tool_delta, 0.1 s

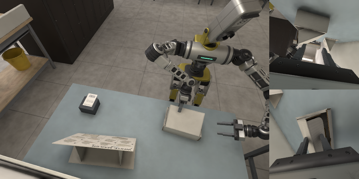R 297 861 492, -16 88 -45, 28 47 83, 40. L 506 843 343, -86 43 29, -32 1 -95, 55. Base. Camera 1008, -1 79 61, 100 1 0

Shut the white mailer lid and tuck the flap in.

R499519515514499501499 L500500500 B500500500
